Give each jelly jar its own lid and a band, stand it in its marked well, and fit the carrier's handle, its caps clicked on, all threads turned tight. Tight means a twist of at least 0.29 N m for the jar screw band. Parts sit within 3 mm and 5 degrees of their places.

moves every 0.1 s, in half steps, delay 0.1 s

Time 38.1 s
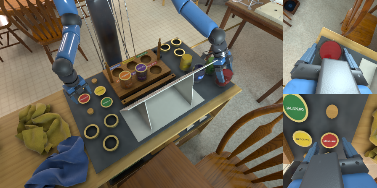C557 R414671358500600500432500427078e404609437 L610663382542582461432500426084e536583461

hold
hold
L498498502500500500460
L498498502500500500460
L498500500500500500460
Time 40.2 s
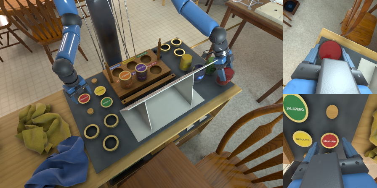C557 R414671358500600500432500427078e404609437 L610662382542582461432500427068e536584461

L498492500
hold
hold
hold
hold
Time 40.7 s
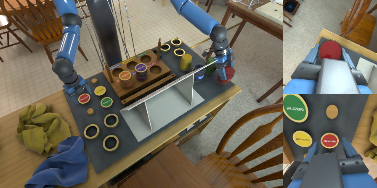C557 R414671358500600500432500427078e404609437 L610659382542582461432500427068e535585462

L500494502
L498494502
hold
hold
hold
L494482501500498500500
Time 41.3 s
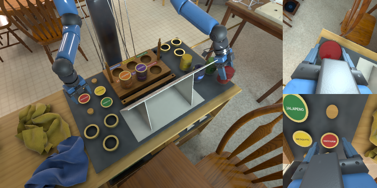C557 R414671358500600500432500427078e404609437 L610659382542582461432500427068e535586463

L484464501500496500500
L470442501498490500500
L456426502498486500500
L440418505500482498500
L431420510500478498500
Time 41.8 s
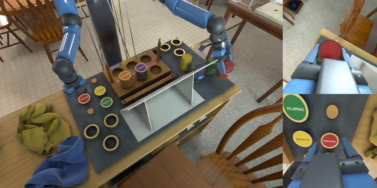C557 R414671358500600500432500427078e404609437 L603648382544582463437499423068e528592466

L419434513500476500500
L411450518500476500500
L404472522500474500500
L400490527500472500500
L398506531500470500500
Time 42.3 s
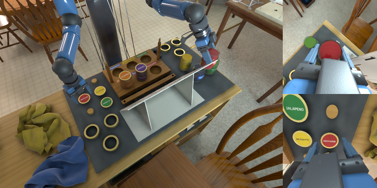C557 R414671358500600500432500427078e404609437 L578632388552582476458500409068e513600471

L398516531500470500500
L400528531500470500500
L402534530500470500500
L404538530500470500500
L404542528500472500500
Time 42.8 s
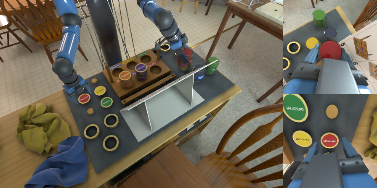C557 R414671358500600500432500427078e404609437 L550639396557582491486499401068e501605478

L404544528502474500500
L406542526500476500500
L408538522500480500500
L413534519500484500500
L435524514500490500500
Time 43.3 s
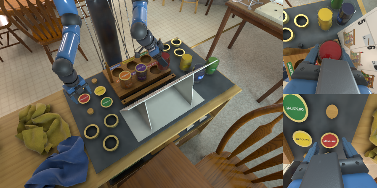C557 R414671358500600500432500427078e404609437 L524651403557582504508500400068e493606481

L459514510500494500500
L480504504
L494500501
hold
hold
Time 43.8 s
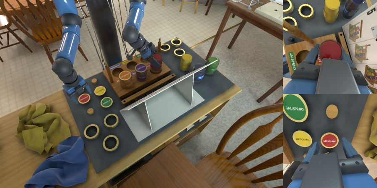C557 R414671358500600500432500427078e404609437 L517654405557582506512499401068e491606481

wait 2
R500506500 L500508500
R500514502 L500522500
R500516502 L500526500
R502514500 L498522500
R502512500 L498516500
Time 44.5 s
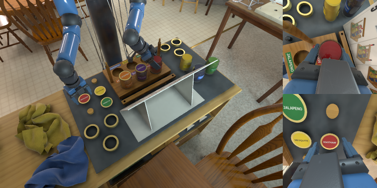C557 R414673358500600500432500427078e404609437 L517657405557582507512499401068e491606481

R500506500500500500483 L500512500500500502516
R498502500
hold
L498502502
hold
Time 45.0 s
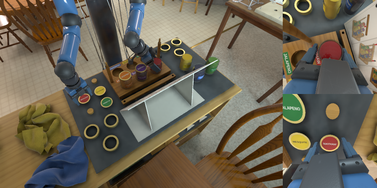C557 R414675358500600500432500427075e404609437 L517661405557582507512500401079e491606480

L500500500
hold
R500500502500500500496
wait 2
R500500500
hold
R500498500 L500498500
R502488500 L496486500
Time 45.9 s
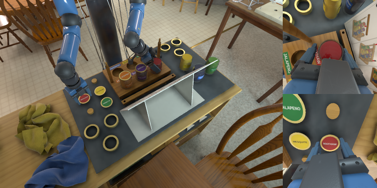C557 R414675358500600500432500427064e404609437 L517661405557582507512500401084e491606480

R506474501 L490472501
R524462504 L486458499
R547454508 L486448499
R569446514498500498500 L500446500498496502500
R582442517 L522452500494490504500
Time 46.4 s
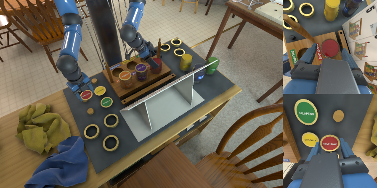C557 R422666359500600500432500427064e405609437 L514651404556582506512499401084e490606480

R588442521498500498500 L551456508489482509500
R592444524496500498500 L574460516483476513500
R593448528496500496500 L587472529481470518500
R593452532 L586486541480464520500
R592456538500500496500 L573502558480462520500
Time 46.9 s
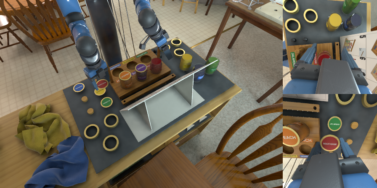C557 R447651366501600496432498427064e409609438 L532641409544590506535489407084e496606482

R592462544500500496500 L554518574482460520500
R593472550 L531534586484458521500
R593480552502498498500 L512544589484458521500
R591490556504498498500 L498552591486458521500
R591496558504500500500 L490556589490460521500
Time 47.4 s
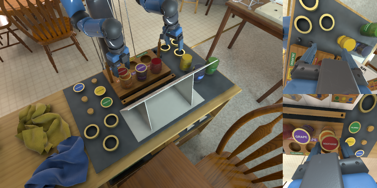C557 R473642379503600496432499427064e417608436 L542649431522598502571486431084e498610498

R591504558504500502500 L481558586492462521500
R591510556504500502500 L475558582494466519500
R589514557504500502500 L472558577497470516500
R589516555504500502500 L472554567497476512500
R587518553 L478540550499486508500
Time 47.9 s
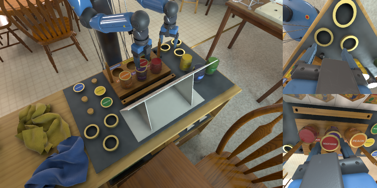C557 R496644393501600499432500427064e429605435 L537664452504600500590497456084e488610517

R580520547 L485524531500492504500
R559516535500500500500 L493512515500496502500
R536510521
R517506509
hold
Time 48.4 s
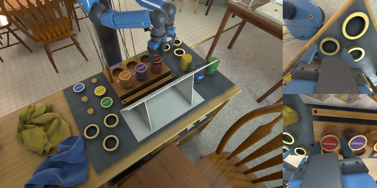C557 R515649405500600500432500427064e442600436 L534670460500600500593500464084e483609522

hold
hold
R500502500 L500510500
R500506500 L500520500
R500506500 L500524498
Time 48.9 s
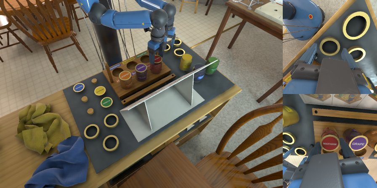C557 R515649405500600500432500427064e442600436 L534672460500600500593500464084e483609522

R500506498 L500522498
L500516500
R500502500500500500514 L500510500500500500460
L500504500500500500460
L500502500500500500460
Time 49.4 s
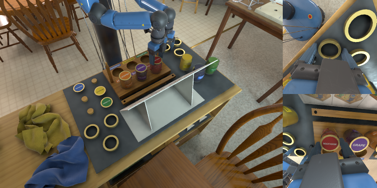C557 R515651404500600500432500427064e442600435 L534677459500600500593500464084e484609521

hold
L500498500500500500460
L500498500500500500490
L498500500500500500490
L498500500500500500490
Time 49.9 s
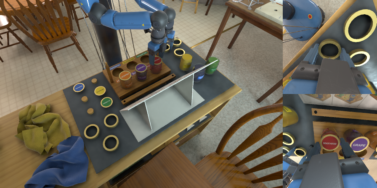C557 R515651404500600500432500427075e442600435 L534677459500600500593500464071e484609521

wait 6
R498498500500500500506 L500498500
R498488500 L500486500
R494478497500498500500 L498468498
R475470488500492500500 L481448492
R452470480500486500500 L462434483500498498500
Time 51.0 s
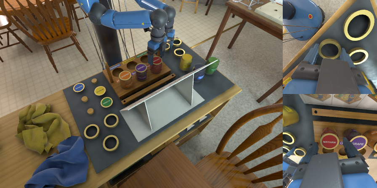C557 R515649404500600500432500427084e441600435 L533674459500600500593500464071e484609522

R429474468500478498500 L445432473498496498500
R412478457498472496500 L432434462496496498500
R408484452496466496500 L427442450494496499500
R409488448496462496500 L427448444494496501500
R411492443494460497500 L432456434496496500500
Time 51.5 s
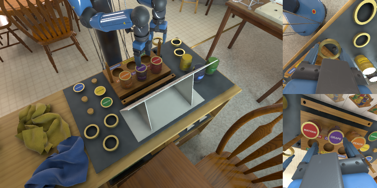C557 R494641395503600498451500413084e428605436 L518655450503600497594497467071e487609526

R412498439492458499500 L437462425496496500500
R418504433492456501500 L445472416498494502500
R423508426492454503500 L454480408500494504500
R431518420494452504500 L463488401502496504500
R438528415497452506500 L469494398504496504500
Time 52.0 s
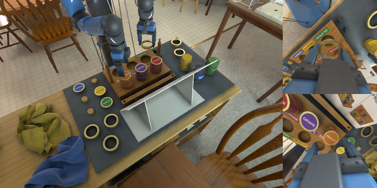C557 R471641377507600494491495401084e416608437 L501646429502600495596496471071e493611509

R452536410497452506500 L477500398504496504500
R464542409499452506500 L483504399504496502500
R472546408501454508500 L486506403502496502500
R480550409501458508500 L488508413
R486556411503460506500 L494506434500498500500
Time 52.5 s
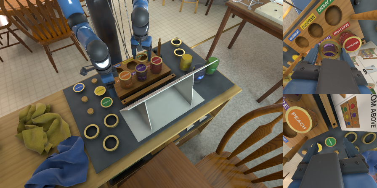C557 R458651353504600497536495407084e418605424 L495646401500600500597500475071e494606479

R490556412503462506500 L496504458
R497552420502470504500 L498502482
R500548428500476502500
R501536444498482500500
R503524462498490500500
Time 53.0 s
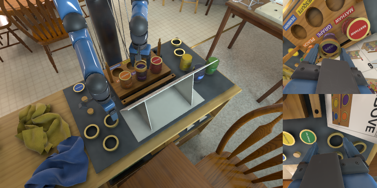C557 R455665332500600501562500422084e424592402 L494648391500600500597500476071e493602470

R502514480500494500500
hold
R500500498
hold
hold
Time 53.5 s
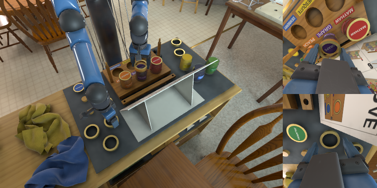C557 R455670325500600501568501427084e426585394 L494648391500600500597500476071e493602470

hold
L500500500
L500502500
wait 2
R500510502 L500504500
R502520502498500500500 L500510500
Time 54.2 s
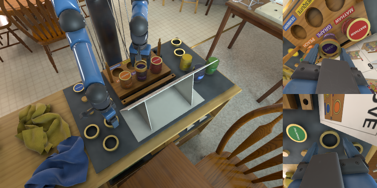C557 R455670325500600500568501427084e426585394 L494648391500600500597500476071e493602470

R502522500 L500514500
R500522500 L500514500
R500516500 L500510500
R500510500 L500506500
R500504500
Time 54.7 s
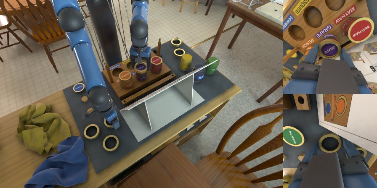C557 R456676325500600500568500427084e428582391 L494651391500600500597500476071e493602471

hold
hold
R500500500500500500460
R500500500500500500460
R500500500500500500460
hold
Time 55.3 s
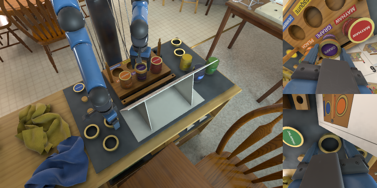C557 R456677325500600500568500427084e428581391 L494651391500600500597500476071e493602470

hold
R500500500500500500460
R500500500500500500490
R500498500500500500490
R500498500500500500490
hold
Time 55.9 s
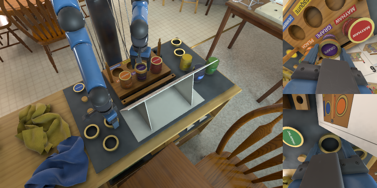C557 R456677325500600499568500427071e428581391 L494651391500600500597500476071e493602470

hold
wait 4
L500504500500510500500
L500508500500522500500
L498508500500544500500
L498508500500566500500
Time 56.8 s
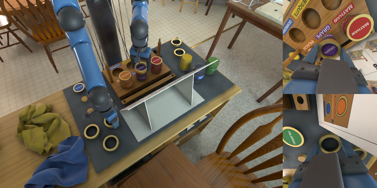C557 R456676325500600499568500427070e428581391 L494651391500600500593500464071e494602470

L500508500500586500500
L500508500500600500500
L498508500500604500500
L498508500500604500500
L500508500500606500500
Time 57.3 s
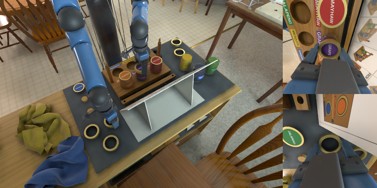C557 R456677325500600499568500427070e428581391 L494652391500600500532500405071e494602470

L500508500500606500500
L498508500500606500500
L498508500500604500500
L498508500500606500500
L498508500500606500500
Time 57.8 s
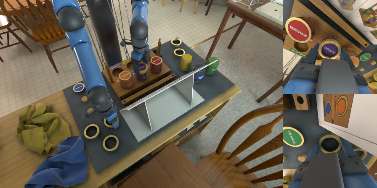C557 R456677325500600499568500427070e428582391 L494652391500600500437500422071e493602470

L498508500500606500500
L498508500500606502500
L498508502500604502500
L498508502500604500500
L498508500500606500500
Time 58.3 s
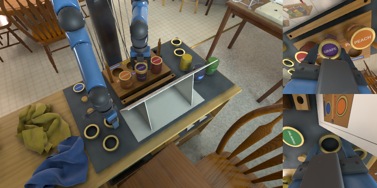C557 R456677325500600499568500427070e428582391 L494652391500600500401500511071e493602470

L498508500500606502500
L498508500500606500500
L498508502500606500500
L500508502502604500500
L500508500502604500500
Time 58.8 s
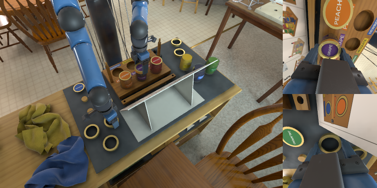C557 R456677325500600499568500427070e428582391 L494652391500600500456500590071e493602471

L498508502500606500500
L498508502500606500500
L498508500502604500500
L500508502502604500500
L500508502500606500500
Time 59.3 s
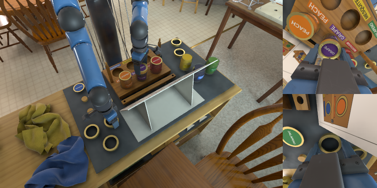C557 R456677325500600499568500427070e428582391 L494652391500600500552500585071e493602470

L500508502500602500500
L498508502502584500500
L498508502502560500513
R500488500 L500508502500532500500
R498476502
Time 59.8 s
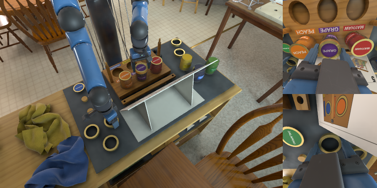C557 R456677325500600499568500427070e428582391 L494653391500600500596500529071e493602471

R495464514500490500500
R493456533502480500500
R494448551502468500500
R495442563500456500500
R500440574500444500500
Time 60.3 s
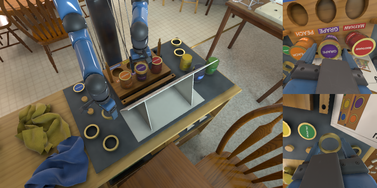C557 R454664333500600499581500441070e423594404 L494654391500600500597500525084e493602471

R509440582502434500500 L498498500
R521444582502430500500 L498490500
R533450583502428502500 L500478500
R543460585502428502500 L506470501500498500500
R550472586502430500500 L515468507500492500500
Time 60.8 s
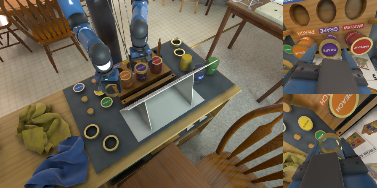C557 R460649356500600499600500501070e419604422 L494650391500600500597500525084e493602471

R552486586502438500500 L536472521500478500500
R547500584502448500500 L559478535500462500500
R536506567500464500500 L574484546500448500500
R522508544500480500500 L581490553498436500500
R512506521502490498500 L579496555498426500500
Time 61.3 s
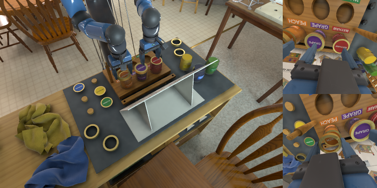C557 R472647376500600499588501547070e419607433 L508644400500600499583501556084e497604476

R504504506 L577498556498420500500
R500502500500500500500 L571500556498418500500
L563504559498416500500
L557508561500416500500
L551512562500418500500
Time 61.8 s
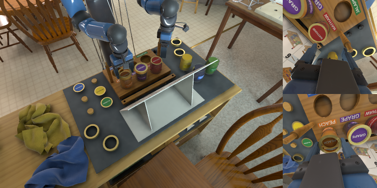C557 R473648378500600500587500549070e419607434 L527644414500600496526504597084e501608488

L544516563500418500500
L540518563500416500500
L536522563500416502500
L532526564500418502500
L530528566500418502500
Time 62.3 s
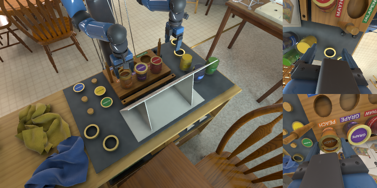C557 R473648378500600500587500549070e419607434 L540649433501600497441503581084e499610500

L528530568500416502500
L526532568502416502500
L524534570502418502500
L524538574502418502500
L525542578502418502500
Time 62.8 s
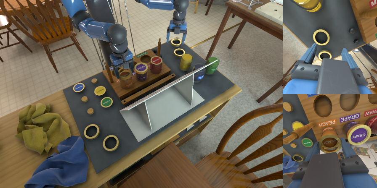C557 R473648378500600500587500549070e419607434 L547657450501600498402501521084e493611510

L525544578502426502500
L522544574502436500500
L517534559502452500500
L511520539502472500500
L506512520502488500500
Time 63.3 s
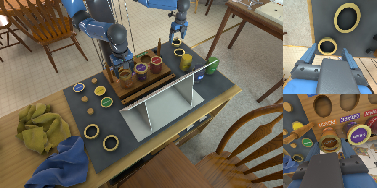C557 R473648378500600500587500549070e419607434 L554669471499600500411499454084e487610514

L503504506
L502498500500500498500
L500498500
hold
R500502500 L500508500
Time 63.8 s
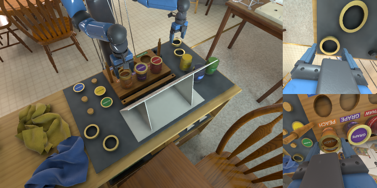C557 R473648378500600500587500549070e419607434 L555670473500600500413500451084e486610514

R500510500 L500518500
R500514500 L500522500
R500514500 L500522500
R500510500 L500518500
R498508500 L500512500
